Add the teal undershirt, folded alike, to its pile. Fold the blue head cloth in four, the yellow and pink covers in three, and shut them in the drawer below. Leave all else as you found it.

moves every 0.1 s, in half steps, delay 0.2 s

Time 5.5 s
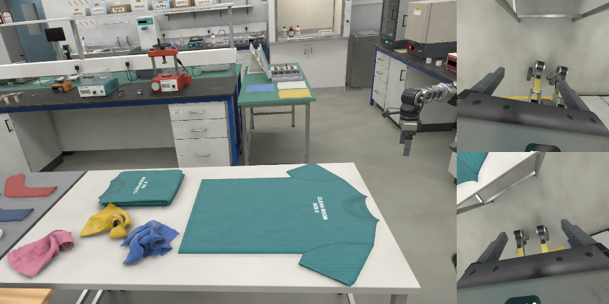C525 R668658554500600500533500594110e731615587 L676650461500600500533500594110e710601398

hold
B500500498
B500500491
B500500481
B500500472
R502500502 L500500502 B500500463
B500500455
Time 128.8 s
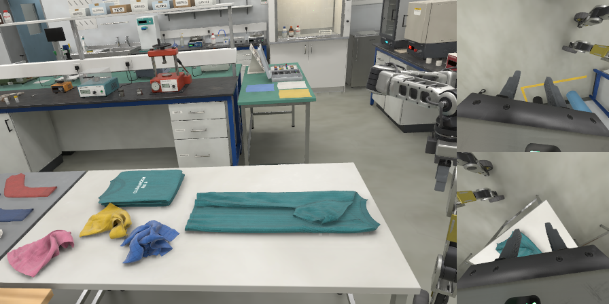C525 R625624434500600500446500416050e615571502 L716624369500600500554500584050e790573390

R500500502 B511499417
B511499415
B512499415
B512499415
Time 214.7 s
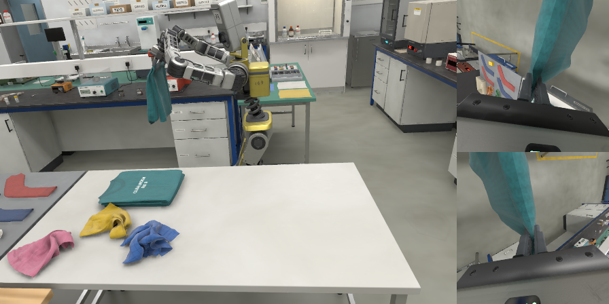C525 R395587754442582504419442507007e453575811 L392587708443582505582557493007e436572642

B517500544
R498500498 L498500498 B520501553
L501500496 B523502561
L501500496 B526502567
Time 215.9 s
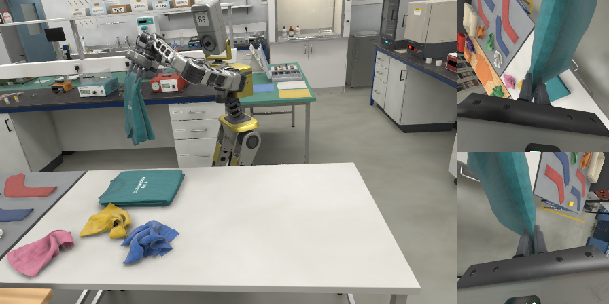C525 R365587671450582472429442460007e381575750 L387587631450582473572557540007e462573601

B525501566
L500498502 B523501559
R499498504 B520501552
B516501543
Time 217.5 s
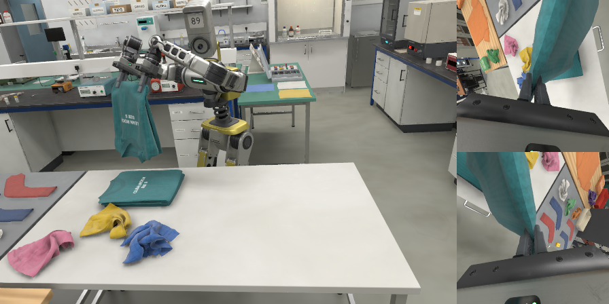C525 R369587623461582457445442440007e360575704 L402587592461582458556557560007e482572587

B506500500
B506500500
B507500500
B508500500
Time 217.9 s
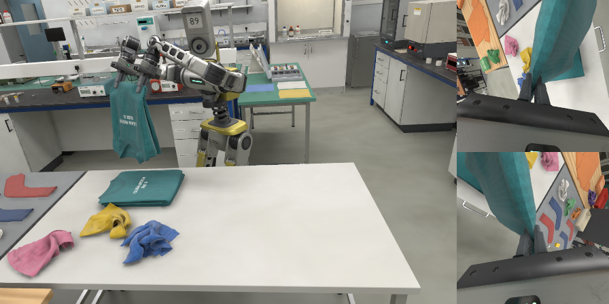C525 R367587622461582458444442440007e358575702 L400587591461582458556557560007e481572585

B509500500
B510500500
B510500500
B510500500
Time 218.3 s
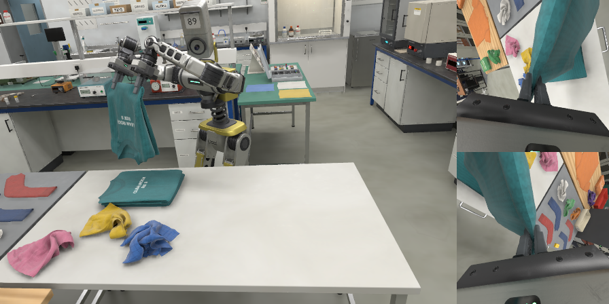C525 R364587619461582458444442440007e356575700 L398587588461582458556557560007e479572583

B510500500
B511500500
B511500500
B511500500
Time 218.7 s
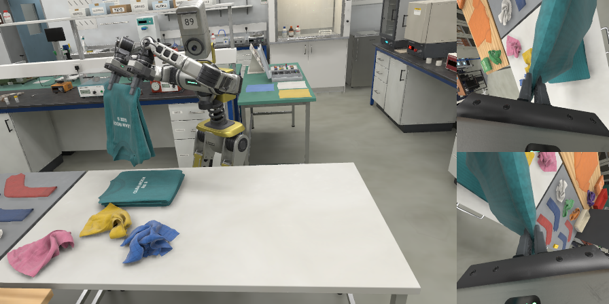C525 R361587616461582458444442440007e353575697 L395587585461582458556557560007e476572580

B511500500
B510500500
B510500500
B510500500
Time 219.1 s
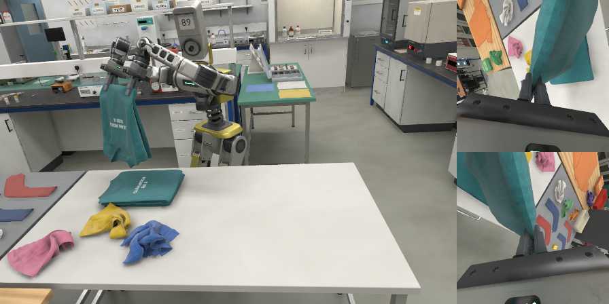C525 R358587613461582458444442440007e350575693 L392587581461582458556557560007e472572576

B509500500
B508500500
B508500500
B507500500
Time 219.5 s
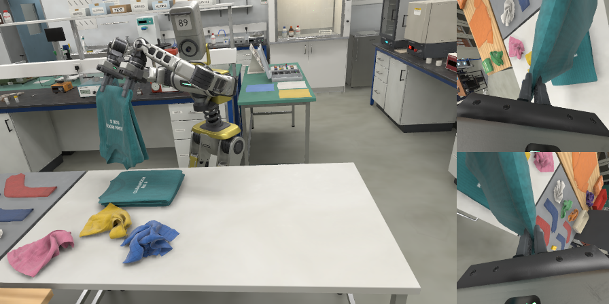C525 R355587610461582458444442440007e347575690 L389587578461582459556557560007e470572573

B506500500
B505500500
B505500500
hold
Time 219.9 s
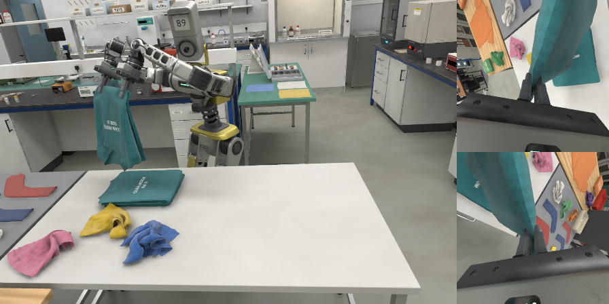C525 R353587607461582458444442440007e344575687 L387587576461582458556557560007e467572570

B502500500
hold
hold
B501500500
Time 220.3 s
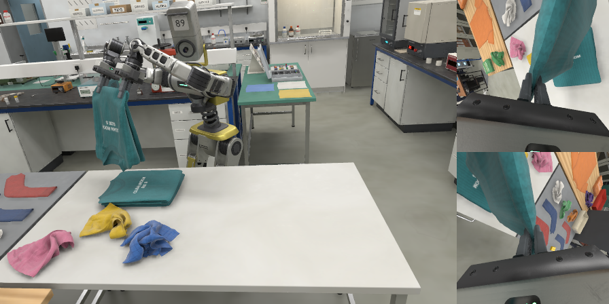C525 R352587607461582458444442440007e343575687 L386587576461582458556557560007e466572570

hold
B502500500
B502500500
B503500500
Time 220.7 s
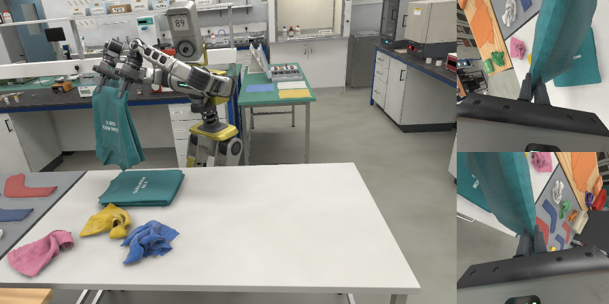C525 R352587606461582458444442440007e343575686 L386587575461582458556557560007e466572569

B503500500
B504500500
B504500500
B504500500
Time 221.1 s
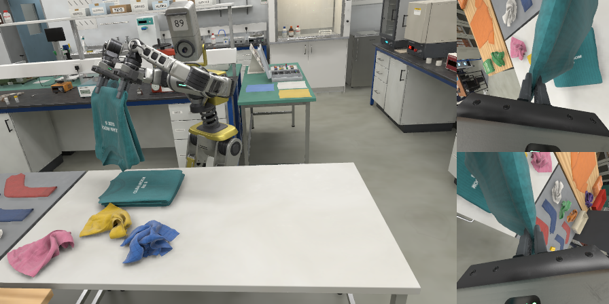C525 R351587605461582458444442440007e343575686 L385587574461582458556557560007e465572569

B504500500
B505500500
B506500500
B506500500
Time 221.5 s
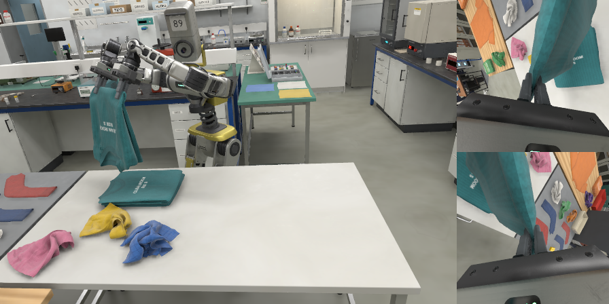C525 R350587604461582458444442440007e341575684 L383587573461582458556557560007e464572567

B505500500
B497500500
B491500499
B490500499
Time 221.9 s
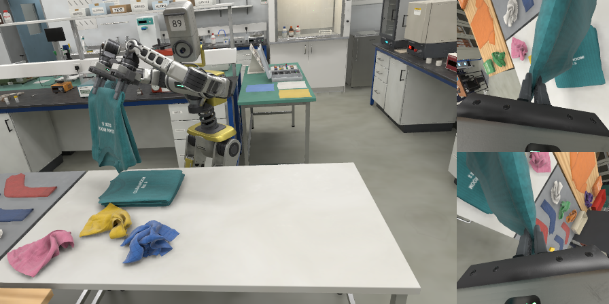C525 R349587603461582458444442440007e340575683 L383587572461582458556557560007e463572566

hold
hold
hold
hold
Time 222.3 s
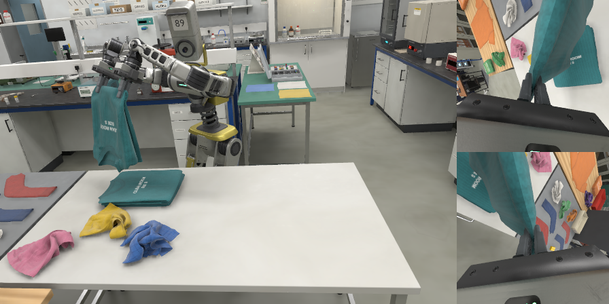C525 R352587606461581457444442440007e342575686 L385587575461582458556557560007e465572569

hold
hold
hold
hold
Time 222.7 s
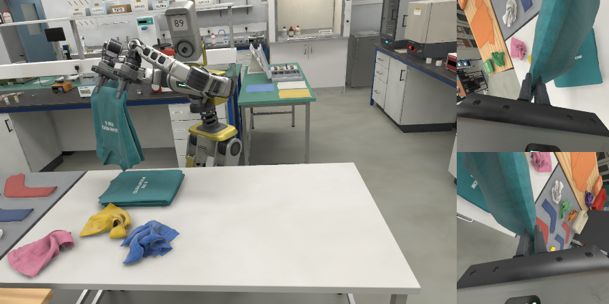C525 R351587606461582458444442440007e342575686 L385587574461582459556557560007e465572568

hold
hold
hold
hold
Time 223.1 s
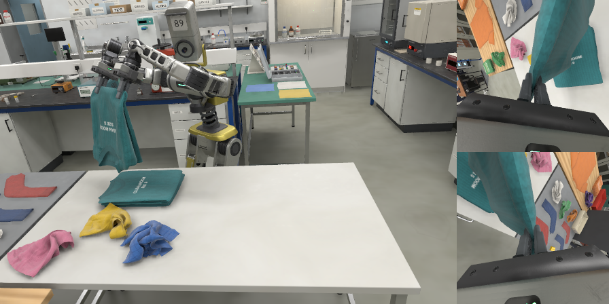C525 R351587606461582458444442440007e342575686 L384587574461582459556557560007e465572568

hold
hold
hold
B498500500
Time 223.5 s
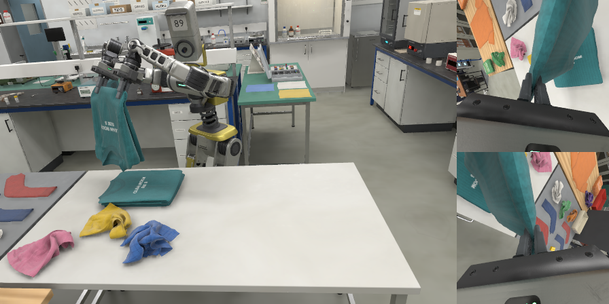C525 R351587605461582458444442440007e342575686 L384587574461582459556557560007e465572568

B496500500
B495500500
B496500500
B501500500
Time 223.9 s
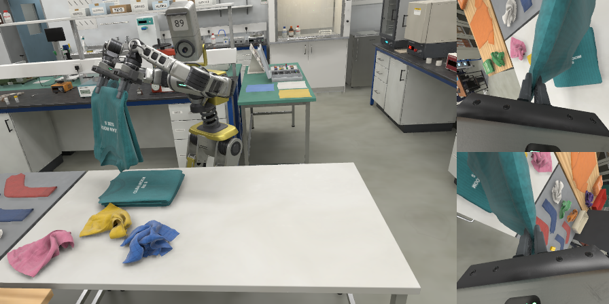C525 R352587606461582458444442440007e343575686 L385587575461582459556557560007e466572569

hold
hold
hold
hold
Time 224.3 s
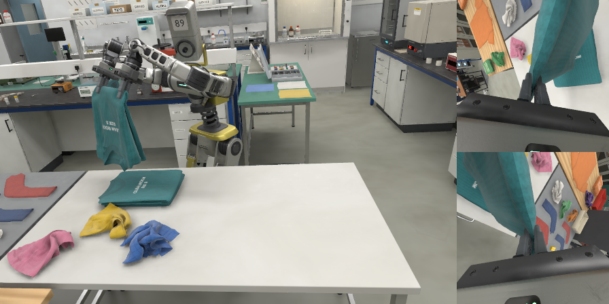C525 R352588606461582458444442440007e343575686 L385588575461582459556557560007e466572569

hold
hold
hold
hold
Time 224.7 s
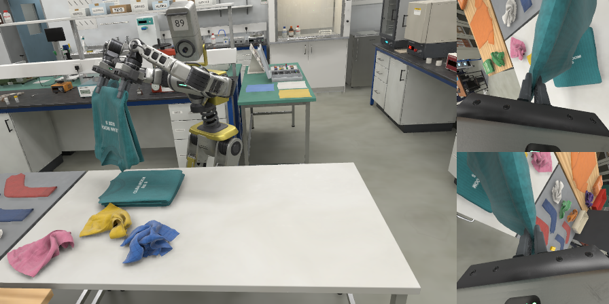C525 R352587606461582458444442440007e343575686 L385587575461582459556557560007e466572569

hold
hold
hold
hold
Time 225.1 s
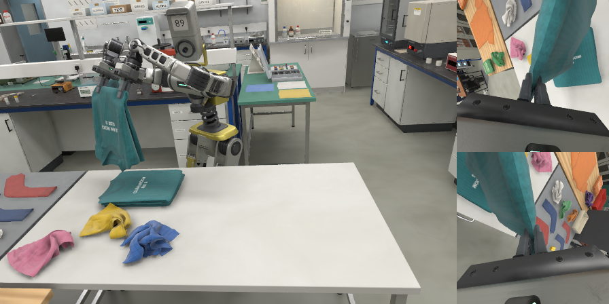C525 R352587606461582458444442440007e343575686 L385587575461582459556557560007e466572569

hold
hold
hold
hold
hold
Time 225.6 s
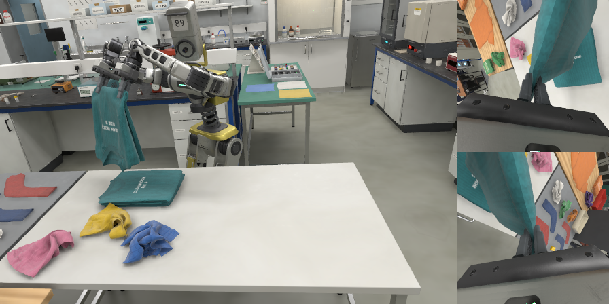C525 R352587606461582458444442440007e343575686 L385587575461582459556557560007e466572569

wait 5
R496500497500506502500 L483500493500504502500
R491500494499512504500 L463500483499512504500
R485500491499518506500e510482492 L440500474499520506500
R482498488497524507500e514472492 L425500469497524507500
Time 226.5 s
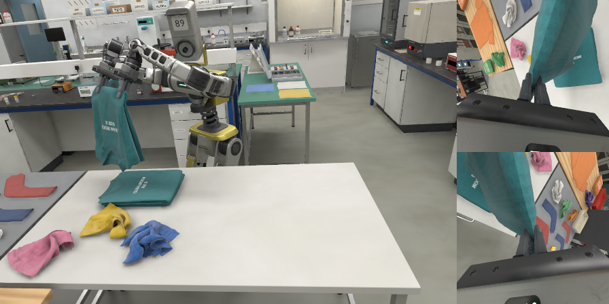C525 R351587606459581459443442442007e344574685 L383587574459582459557558559007e464573569

R480498488496526509500e517474487 L421500466496526509500
R480500488496526509500 L423500469496526511500
R482502490496526509500e516486481 L426500469496528511500
R483502491496526509500e520476483 L430500472496528509500
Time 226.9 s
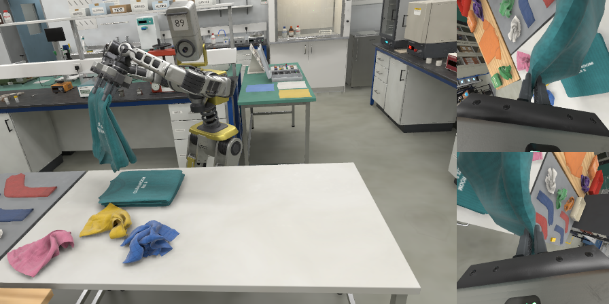C525 R348587604449578464438438452007e346570684 L369587568450579465563561548007e460575571

R485500493497528507500e522476482 L434502473496528509500
R485502493497528507500e522478480 L436502475496528511500
R485504495498526510500e524478482 L441502478496528511500
R485504495496526509500e526476483 L445502481496526509500
